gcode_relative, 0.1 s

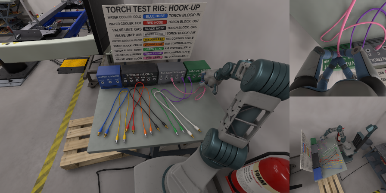R 616 -320 122, 61 -1 -79, 66 56 50, 4, tips 0 -14 152, 21 0 156, 0 9 151, -8 0 150. Base. Head -6 49. Camera 18 155 687, 66 -7 -75, -10 -100 0

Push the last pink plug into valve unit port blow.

G91 G1 X19.0 Y3.0 Z-8.8 A-2.0 B-1.5 C2.2 S0.0
